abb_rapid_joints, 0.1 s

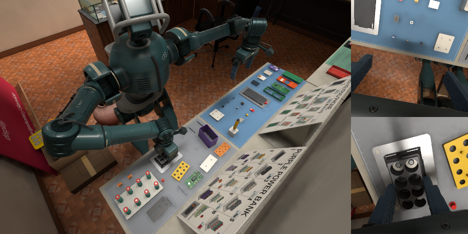R joints 114 40 -121 121 -81 67 -16, 374 -150 43, -1 1 -100, 100 0 -1, 41. L joints 110 73 -79 114 -71 114 -133, 353 335 234, 0 0 -100, 0 -100 0, 110. Torso joints 397. Base. Camera 669 -351 778, -46 40 -79, 66 75 0
T_ROB_R: MoveAbsJ [114.0,40.0,-121.5,121.1,-81.1,67.5,-15.9], vmax, fine, tool0;
T_ROB_R: g_MoveTo 41.1;
T_ROB_L: MoveAbsJ [110.3,72.6,-79.3,114.5,-70.7,114.3,-133.3], vmax, fine, tool0;
T_ROB_L: g_MoveTo 110.0;
Set_torso [397.4];
Set_base [0.0,0.0,0.0];

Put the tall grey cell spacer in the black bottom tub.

T_ROB_R: g_MoveTo 55.1;
Set_base [-0.1,0.1,0.0];
